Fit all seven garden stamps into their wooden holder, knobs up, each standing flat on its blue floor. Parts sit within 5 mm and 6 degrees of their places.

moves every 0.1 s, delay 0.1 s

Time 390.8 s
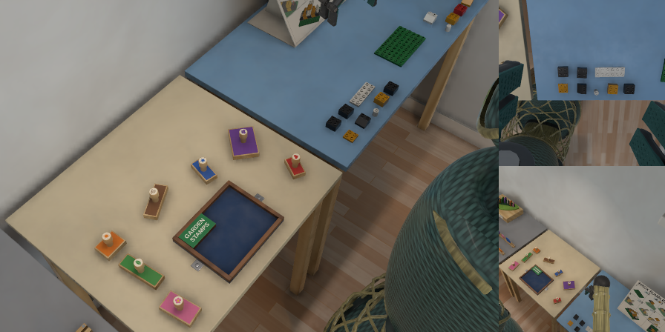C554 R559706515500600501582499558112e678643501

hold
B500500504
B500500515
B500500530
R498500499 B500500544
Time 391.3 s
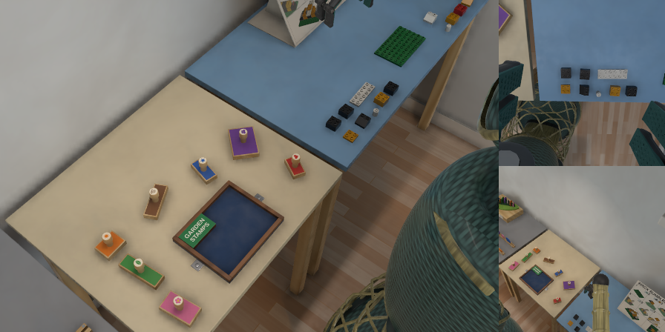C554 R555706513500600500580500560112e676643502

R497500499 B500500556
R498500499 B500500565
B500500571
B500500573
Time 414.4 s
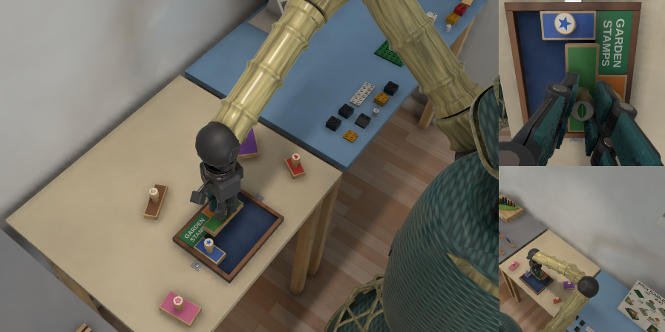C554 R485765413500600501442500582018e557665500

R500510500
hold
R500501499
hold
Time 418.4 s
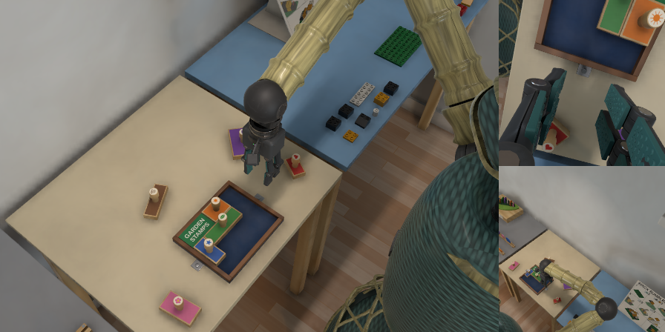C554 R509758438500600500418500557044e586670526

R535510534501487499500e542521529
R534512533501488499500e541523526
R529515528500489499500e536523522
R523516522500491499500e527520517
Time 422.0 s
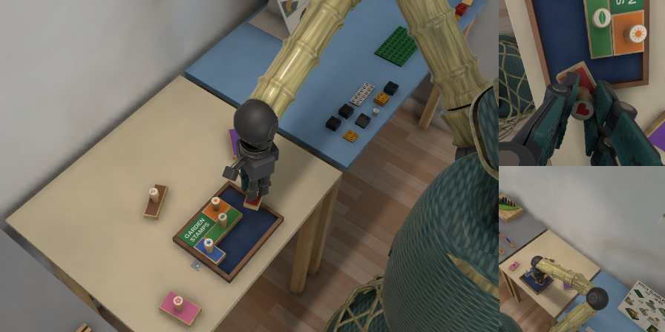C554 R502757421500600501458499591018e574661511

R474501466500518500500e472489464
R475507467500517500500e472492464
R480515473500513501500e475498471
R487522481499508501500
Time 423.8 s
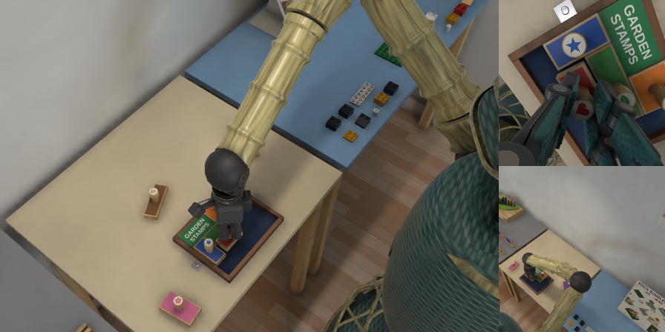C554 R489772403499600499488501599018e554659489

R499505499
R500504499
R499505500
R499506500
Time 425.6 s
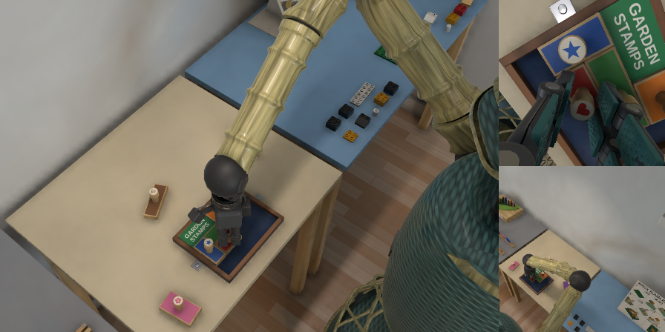C554 R488776403499600500488500599027e551661488

R500481500e508495504
R499464501500501500500e514490505
R492459506500507500500e515488503
R482466511500513499500e511490500
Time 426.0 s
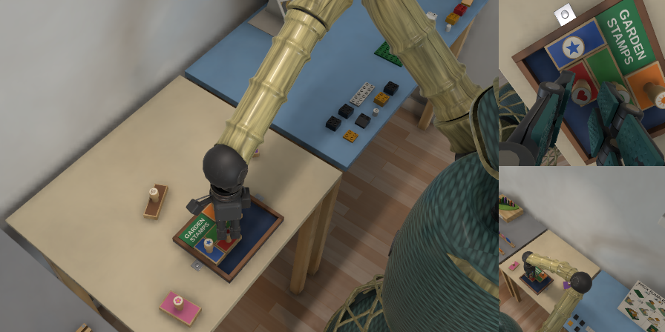C554 R487766404499600499490500599027e555659490

R471479518500516499500e503496498
R462489524500518499517e496501497
R458496526501518500500e491506496
R457501526501518500500e488508495
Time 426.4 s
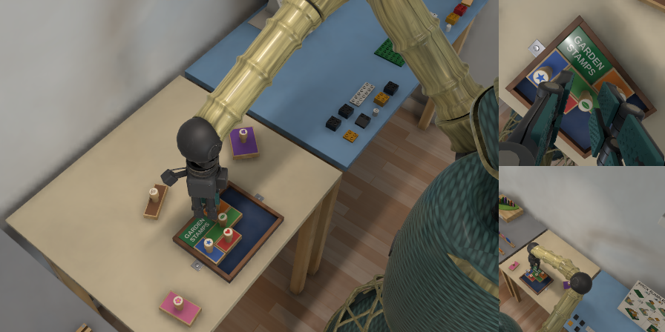C554 R474757412500600499515501599035e557656489

R458505526500518500500e486509494
R458508527500519500500e485510494
R459512526501519500500e483513493
R460514525501518501500e482515493
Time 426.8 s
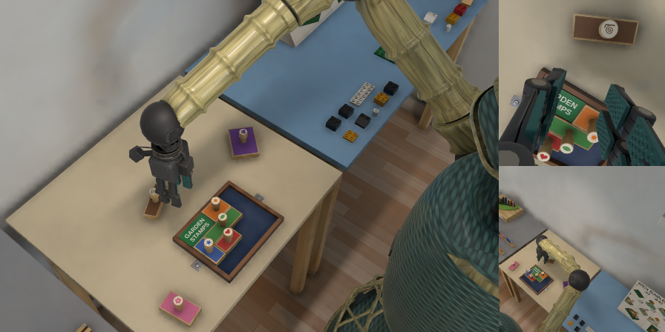C554 R456760423501600499541500591044e551661487

R466516522501516501500e483514493
R474517517501513501500e486512494
R486515509501507501500
R496511502500502501500
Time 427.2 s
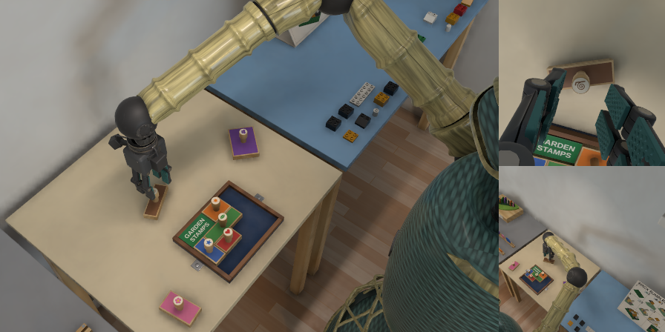C554 R442766432501600500560500580044e543667484

R500505499
hold
hold
hold
R500510499
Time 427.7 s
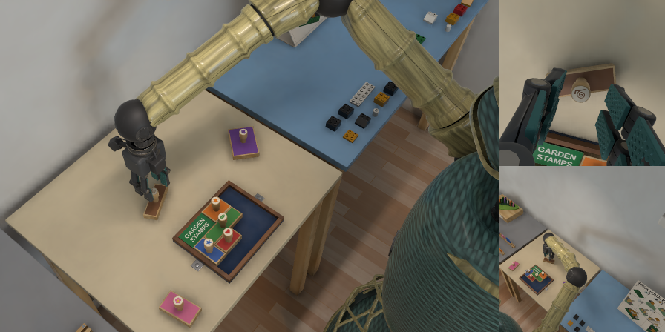C554 R442768432500600500560500580044e542669484

R500520499500500500487
R500522499
R500515500
R500508500
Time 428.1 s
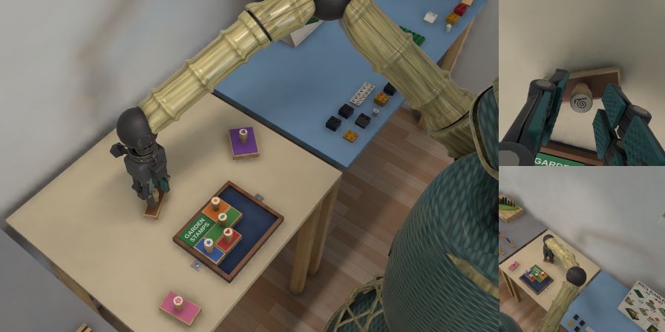C554 R442775432500600500560500580030e540671484

R500504500e498504502
hold
hold
hold
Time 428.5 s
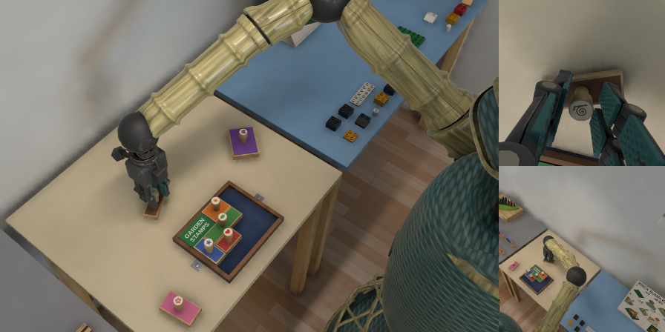C554 R442777432500600500560500580031e539672484

R500500499500500500479
hold
hold
hold
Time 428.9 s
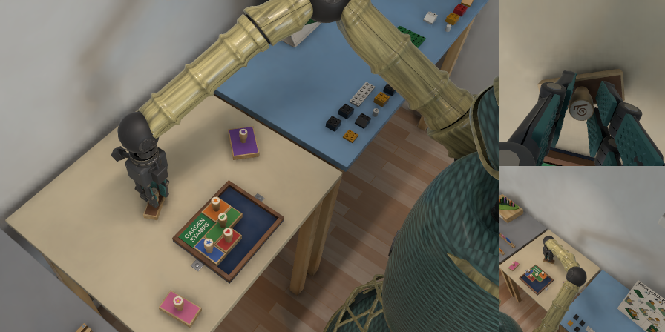C554 R442777432500600500560500580019e539672484

hold
hold
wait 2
R504488497500502500500
R509476493500505500500
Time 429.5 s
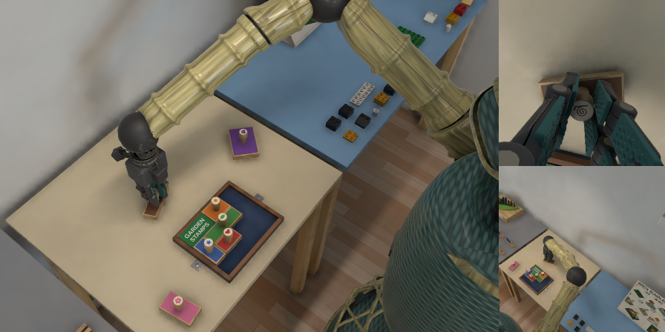C554 R442777432500600500560500580018e539672484

R520468485501507500500e517476495
R530469477500508500500
R536473472500509500500
R539476470500509499500e522469488
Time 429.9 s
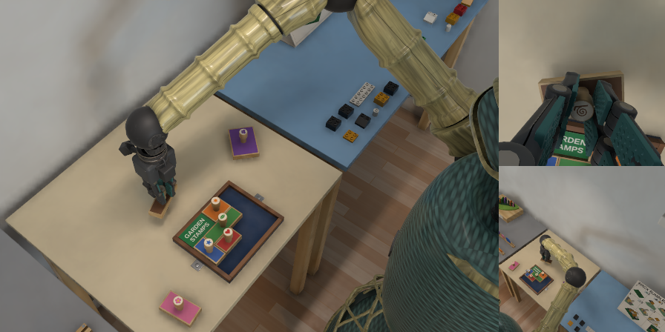C554 R450766426499600500568500574018e546662482

R541481468500509499500e521472489
R542485469500509499500e521473487
R543489468500509499500e521474484
R543491466500509499500e521476482
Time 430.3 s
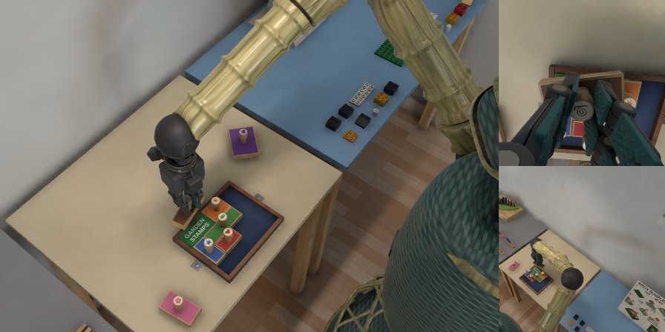C554 R467758413499600501577500564018e556649476

R543496467499509499500e519478481
R542501469499508499500e517480480
R535509474500507500500e509486481
R525518480500506500500
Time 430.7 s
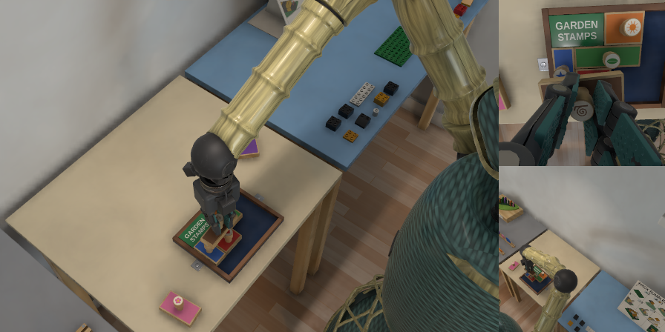C554 R485756399499600501585500553018e565639467

R513528489499504499500
R505533496
R501525500
R500513500e493504498
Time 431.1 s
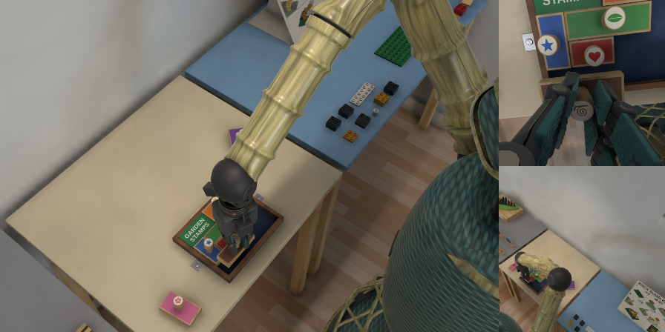C554 R492767394500600500588500547018e562638461

R501505500e497502500
R500502500e499501499
hold
hold
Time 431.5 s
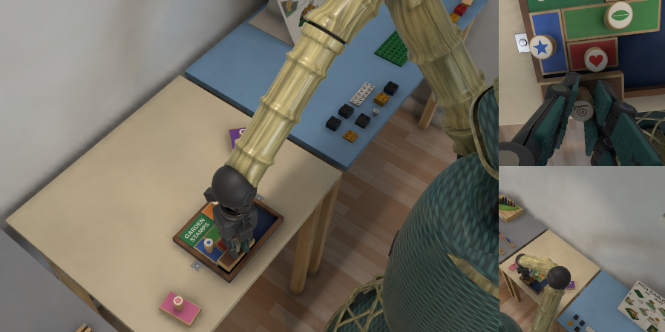C554 R492771394500600500588500548018e560639460

hold
R500501500
R500503501
R500505501
R500505500
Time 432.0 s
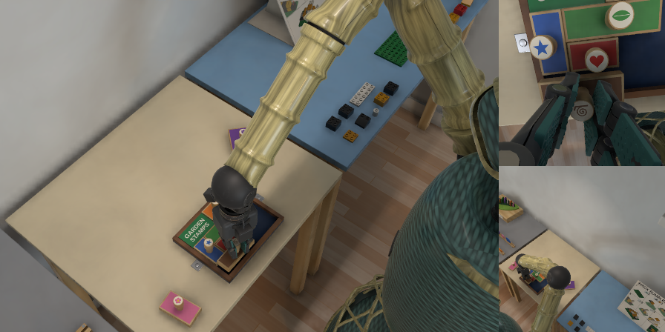C554 R492771394500600500588500548018e560639460

R500504500
R500504501
R500505501
R500505500e497503502
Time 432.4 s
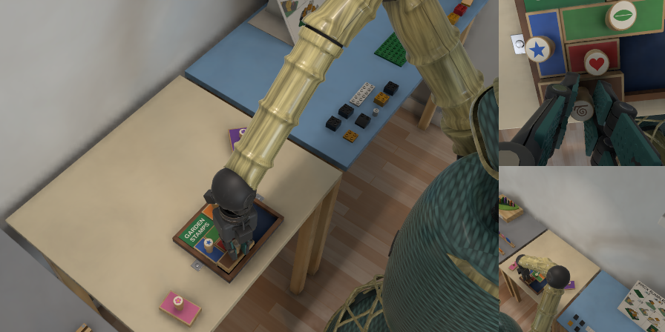C554 R492773395500600500588500548018e559640460

R499504499
R499504498
R499504498
R500503499
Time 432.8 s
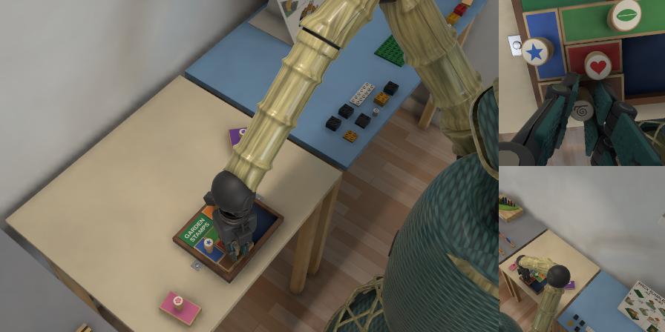C554 R492776394500600500588500548018e558641459

R500502500
hold
hold
R500501500500500500510
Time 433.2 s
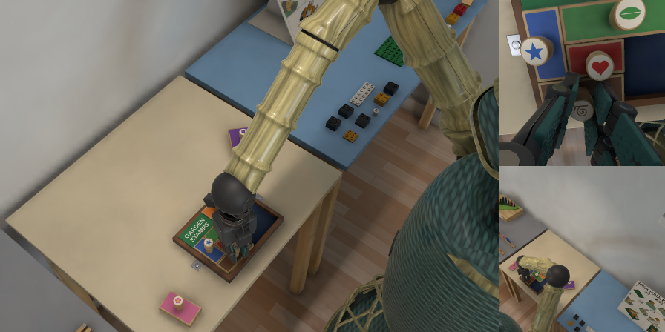C554 R492776394500600500588500548018e557641459

R500501500500500500509
hold
hold
hold
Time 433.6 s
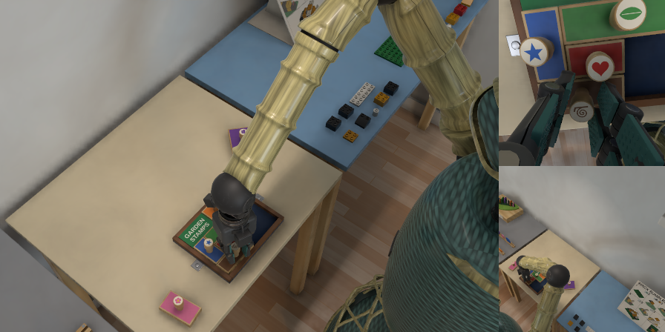C554 R492777394500600500588500548027e557641459

hold
R500480500
R499462499e518489509
R493460492e512492505
R484471483e499499495
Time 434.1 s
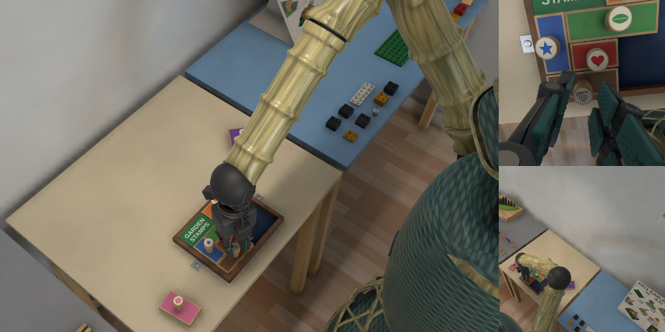C554 R492766394499600500588501548027e561639461

R473483473e486505483
R469491467500499500517e477510476
R467498465e473514472
R467503464500499500500e472517471
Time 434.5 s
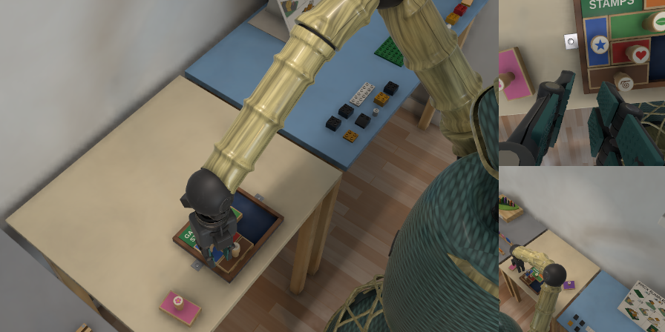C554 R480760382500600500588500548027e557640455

R467507464e471519470
R468510467e472520471
R473513472
R479515478499499500500
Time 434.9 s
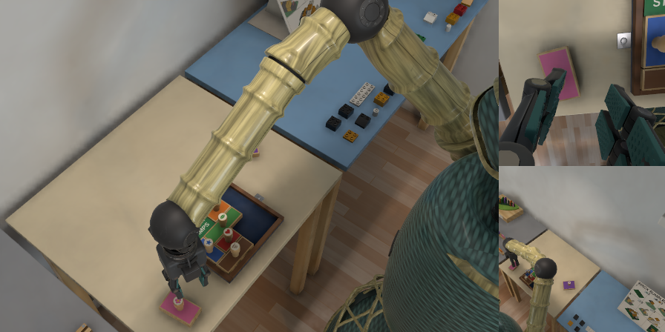C554 R466763367500600501587499549044e544648442

R489514488
R496511496
R500505500
R501501501500500501500
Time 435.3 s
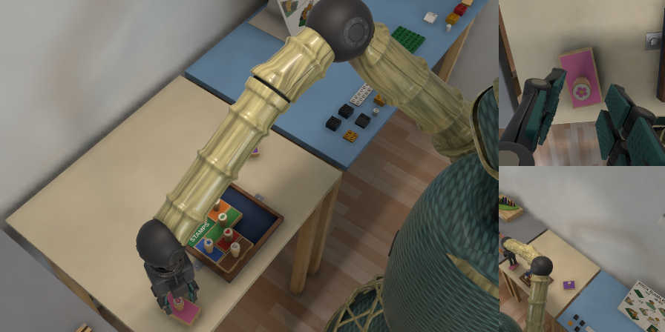C554 R462768362501600500587499550044e538654436

hold
R500500500
R500502500
R500511500
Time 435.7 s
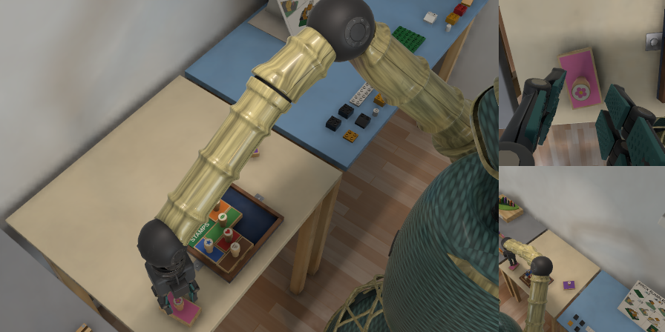C554 R462768363500600500587500550044e539654436

R499520500500500500487e492509498
R499522500e491510498
R500517500e494507498
R501509500e497503499
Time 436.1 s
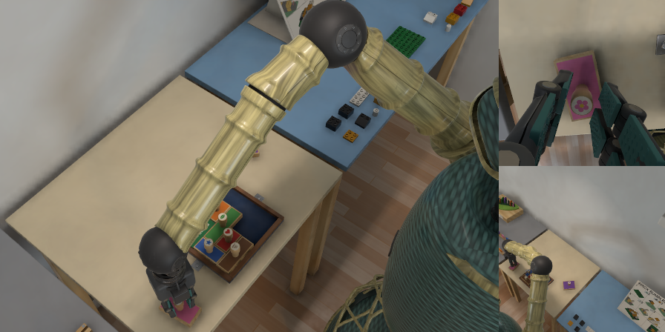C554 R462776363500600500587500550031e536656435

R500503500e499501499
R500501500
hold
hold
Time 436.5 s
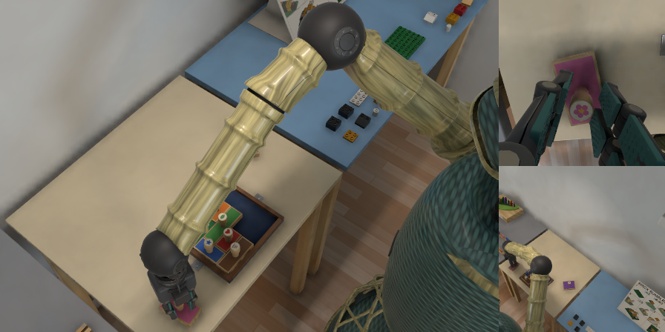C554 R462778363500600500587500550031e535657435

R500499500500500500479
hold
hold
hold
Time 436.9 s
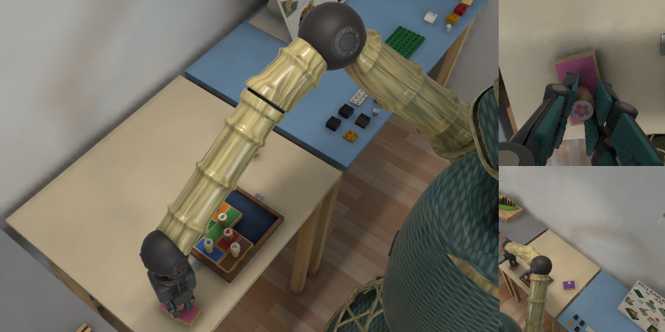C554 R462778363500600500587500550018e535657435

R500500500
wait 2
R501488504500501500500
R504475509
R510466521500502500500e519481522
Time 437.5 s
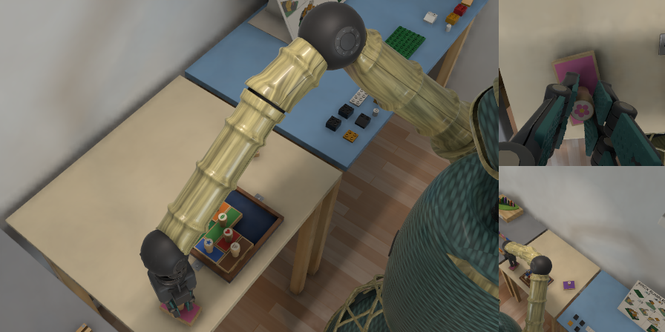C554 R462776363500600500587500549018e536656435

R514466533500503500500e525479531
R517470542500503500500e528479536
R520476546500503499500e530480537
R522481548500503499500e530483537
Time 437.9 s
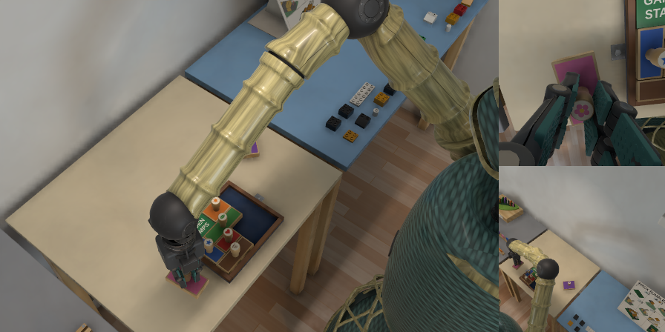C554 R467762376499600500589501546018e546647447

R522485550501503499500e530486537
R522489551501502499500e530488537
R522491551501502499500e530490536
R522495551501503499500e531492535
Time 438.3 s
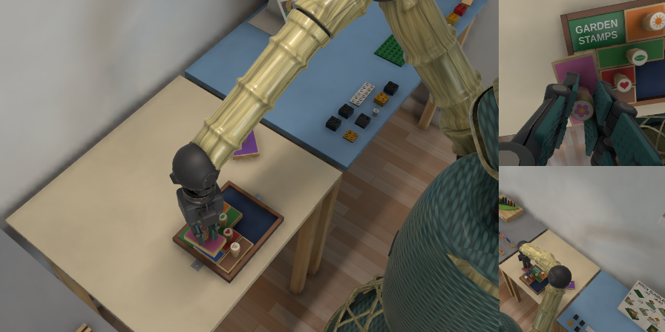C554 R477755397500600500591501542018e560641463

R522497552500503500500e531494535
R523502552500503500500e530497534
R522506550501503499500e527499531
R518513540501503499500e518502524
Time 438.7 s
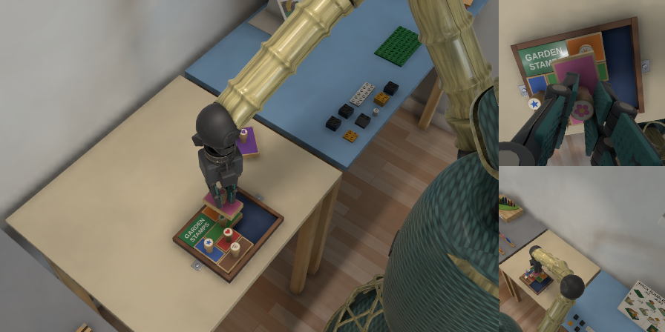C554 R486754419499600499592501538018e573638479

R513520529e508504516
R507529516e495507506
R502533505e486508499
R500525500e486506496
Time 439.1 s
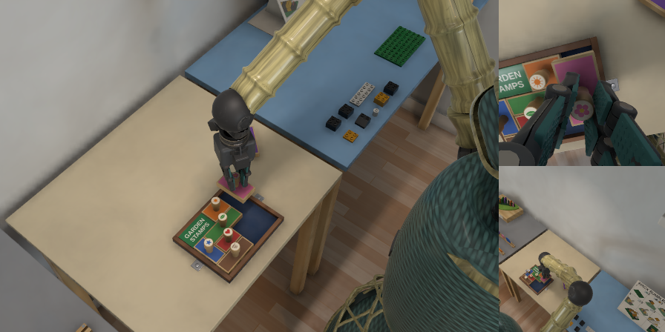C554 R492762433500600500593500536018e577640487

R500514499e492503497
Re497501499
hold
hold
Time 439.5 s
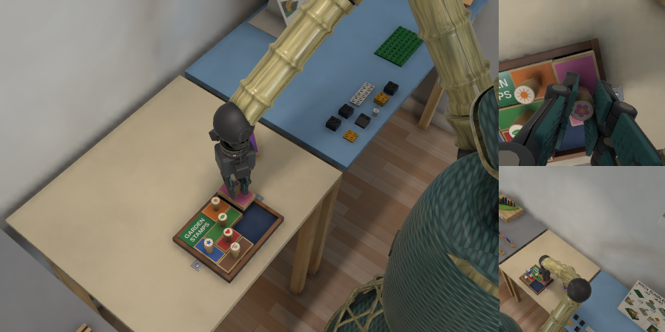C554 R492770433500600500593500536018e573642486

R500500499
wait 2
R500501500
R500503500
R500505500
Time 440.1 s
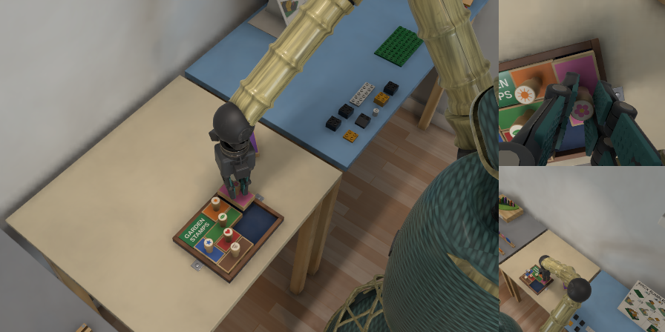C554 R492770433500600500593500536018e573642486

R500505500
R500504499
R500504498
R500505498
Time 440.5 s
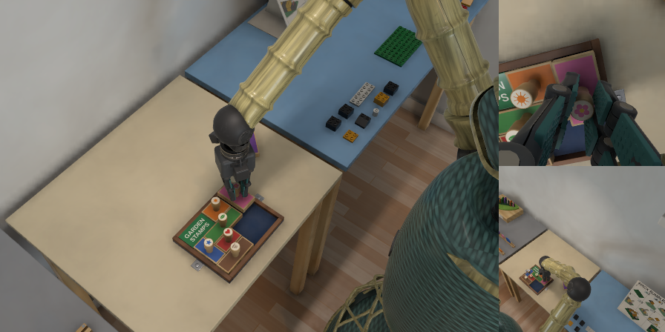C554 R492772433500600500593500536018e572642485

R500505499
R500504500
R499504501
R499504501
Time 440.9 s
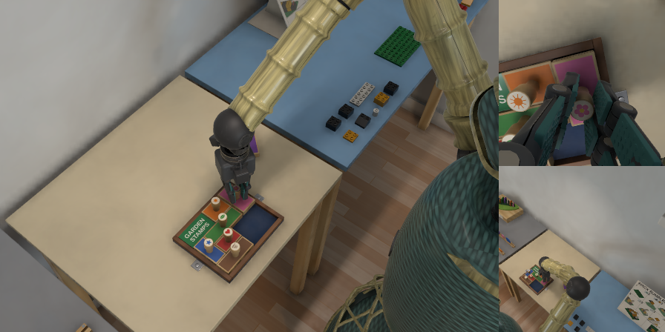C554 R492774432500600500593500536018e571643484

R499504501
Re499503504
hold
hold
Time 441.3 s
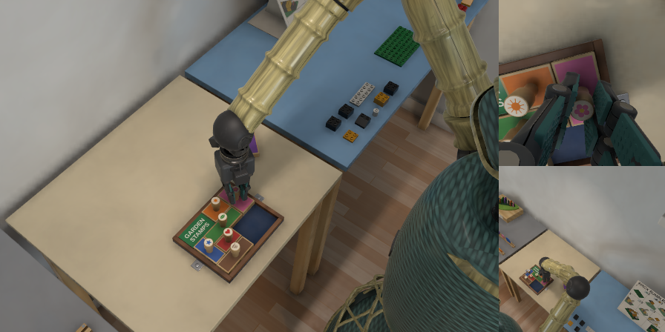C554 R492776433500600500593500536018e570644485

R500500500
hold
hold
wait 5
R500500500500500500510
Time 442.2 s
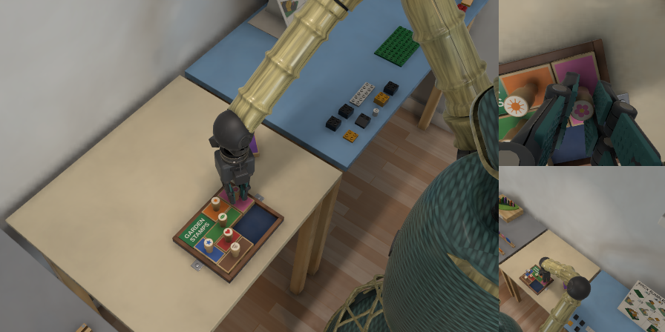C554 R492776433500600500593500536018e570644485

R500500500500500500509
hold
hold
hold
hold
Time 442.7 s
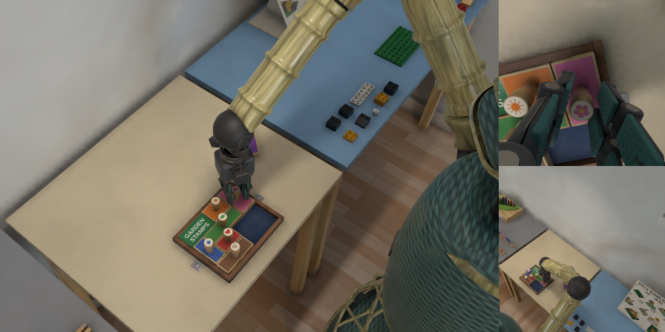C554 R492776433500600500593500536027e570644485

R500481500
R500463502e522490506
R501458511500498501500e527492515
R503466523500496500500e527498522
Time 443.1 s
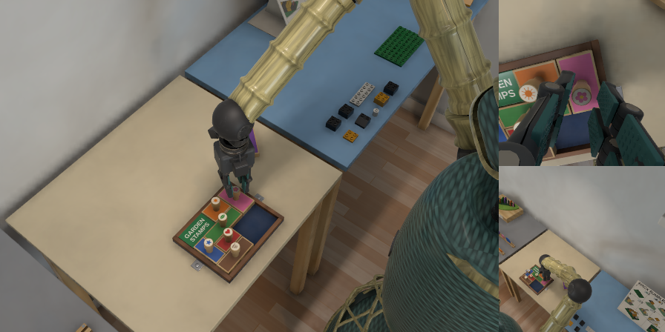C554 R492766433500600500593500536027e574641486

R503478537500494500500e527504528
R505489547500494500517e526509533
R506499552500494500500e523513534
R506506554500493499500e520516533
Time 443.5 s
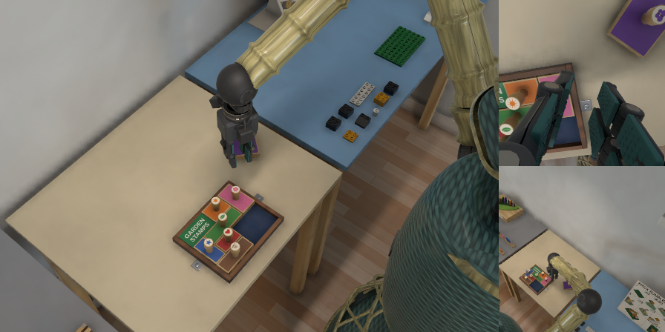C554 R494757450499600500590501544035e586643498

R505511552501493499500e518518531
R505514550501494500500e516518529
R505518543501494500500e512516524
R504519533501495500500e506514517
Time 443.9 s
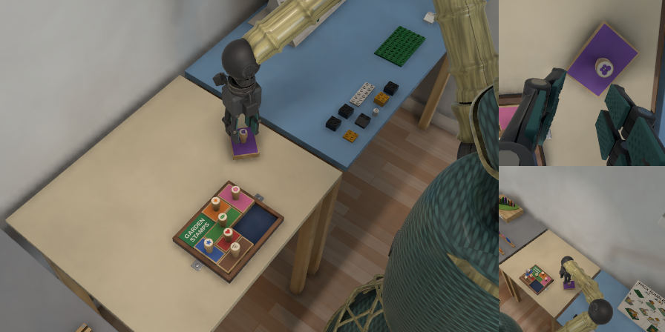C554 R496762472500600499585501552044e595650512

R502516517
R500510505
R500505500
R500502499
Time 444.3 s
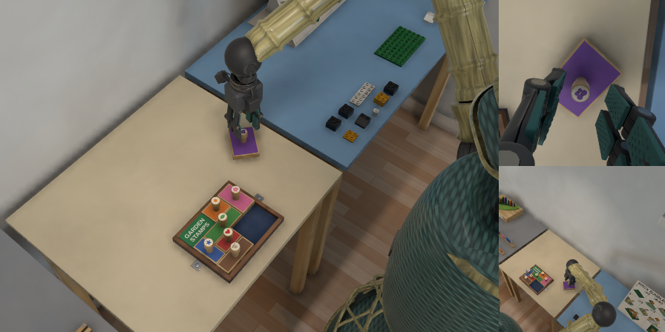C554 R497768479500600500583500555044e596655517

hold
hold
hold
hold
R500509500
